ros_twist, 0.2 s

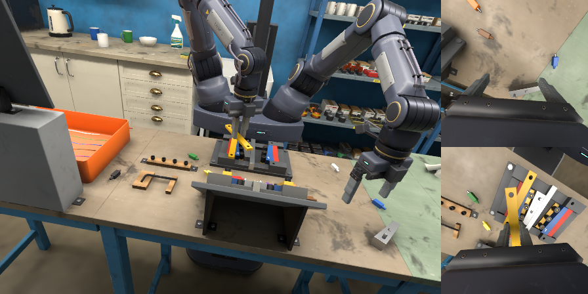R 387 -27 113, 1 -1 -100, -53 85 -1, 20. L 563 314 91, 0 0 -100, -40 92 0, 108. Base. Camera 1085 -26 487, -85 -6 -52, -14 99 10

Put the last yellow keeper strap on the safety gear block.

right_twist: {linear: {x: -0.176, y: 0.203, z: 0.003}, angular: {x: 0.02, y: 0.03, z: -0.98}}
right_gripper: {position: 0.000}
left_twist: {linear: {x: 0.136, y: 0.190, z: -0.009}, angular: {x: 0.03, y: -0.01, z: 1.20}}
left_gripper: {position: 0.108}
cmd_vel: {linear: {x: 0.000, y: 0.000}, angular: {z: 0.00}}
